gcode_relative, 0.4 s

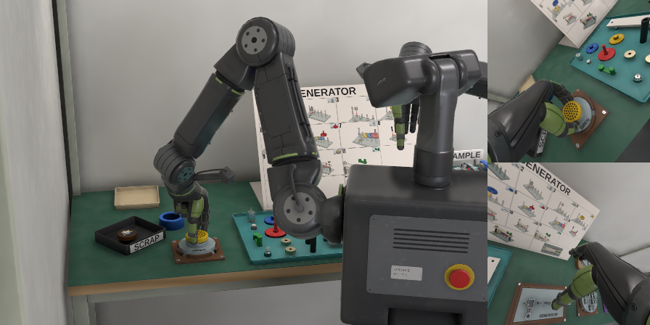R 478 47 996, 0 0 -100, 100 0 0, 96, tips 15 -12 123, 21 106 124, 4 106 125, -13 107 122, -28 104 102. L 264 469 826, 0 -1 -100, -100 0 0, 42, tips 15 -17 124, 24 -74 126, 6 -75 125, -10 -42 58, -22 -41 53. Base. Camera -1287 89 1571, 92 16 -34, 17 -98 -1

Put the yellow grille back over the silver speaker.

T2 G91 G1 X0.0 Y0.0 Z0.0 A0.0 B0.0 C0.0 S51.9
T2 M100 (thumb) -1.5 12.5 0.6
T2 M100 (index) 0.5 -9.2 0.5
T2 M100 (middle) 0.2 -8.1 0.7
